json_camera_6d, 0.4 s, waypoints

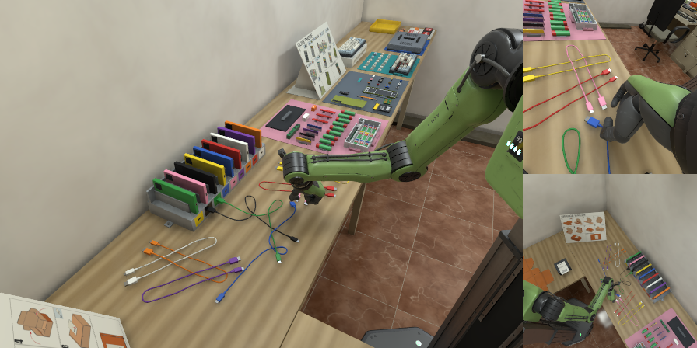R 129 83 1076, -27 60 75, 92 -6 38, 13, tips 18 27 106, 17 67 108, 7 43 74, -10 40 66. Base. Camera 789, -2 -78 -63
{"arm": {"position": [0.129, 0.083, 1.076], "rotation": [-0.279, -0.795, 0.538, 0.922, -0.065, 0.382], "gripper": 0.013, "thumb": [0.018, 0.027, 0.106], "index": [0.017, 0.067, 0.108], "middle": [0.007, 0.043, 0.074], "ring": [-0.010, 0.040, 0.066]}, "base": [0.000, 0.000, 0.000]}

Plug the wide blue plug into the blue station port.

{"arm": {"position": [0.110, 0.103, 1.076], "rotation": [-0.200, -0.778, 0.595, 0.958, -0.029, 0.284], "gripper": 0.014, "thumb": [0.018, 0.027, 0.106], "index": [0.017, 0.067, 0.108], "middle": [0.007, 0.043, 0.074], "ring": [-0.010, 0.040, 0.066]}, "base": [0.000, 0.000, 0.000]}
